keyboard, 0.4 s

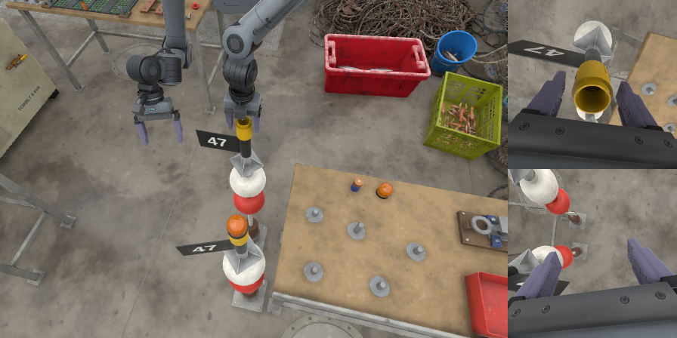R -286 698 522, 5 90 -43, -100 0 -10, 94. L -41 691 568, -1 100 0, 99 1 -17, 72. Base. Camera 1808, -1 86 51, 100 1 0

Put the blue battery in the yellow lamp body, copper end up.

L> a1 r64 s14 i1 q6 x10
